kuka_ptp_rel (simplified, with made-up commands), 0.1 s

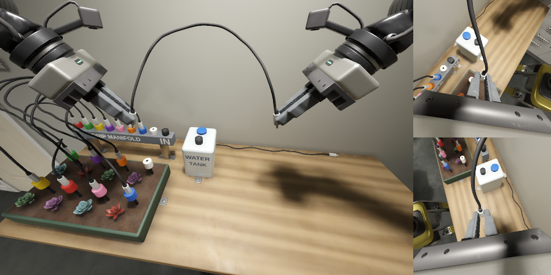R joints 111 64 -84 117 -60 77 -19, 383 -159 283, 14 51 -85, 97 -25 0, 12. L joints 117 65 -91 117 -58 75 -20, 382 166 285, 14 -51 -85, -96 -26 0, 12. Torso joints 418. Base. Head 0 40. Camera 125 0 441, 77 0 -64, 0 -100 0

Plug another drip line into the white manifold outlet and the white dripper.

R: GRIP(0.0)
L: PTP_REL {A1 -0.02, A2 -0.07, A3 0.00, A4 0.00, A5 -0.02, A6 -0.04, A7 0.05}
L: GRIP(0.2)
SET_base({forward 0.0, left 0.0, turn_left 1.95})
